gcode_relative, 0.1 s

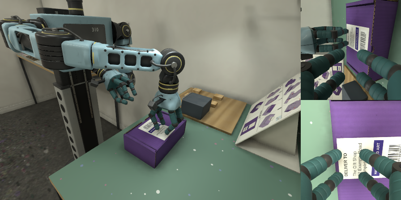R 584 -30 102, 1 -1 -100, -100 -4 -1, 22, tips 19 -19 131, 19 19 131, -19 19 132, -19 -19 132. L 414 -35 158, 88 4 -47, -47 -2 -88, 15, tips 18 16 131, 19 -16 131, -19 -16 131, -19 16 131. Base. Camera 804 -395 416, -55 70 -45, 78 63 3

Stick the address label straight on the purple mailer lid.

T1 G91 G1 X-9.6 Y-0.1 Z-0.1 A0.0 B0.0 C0.0 S22.3
T2 G91 G1 X0.0 Y0.0 Z0.0 A0.0 B0.0 C0.0 S15.2
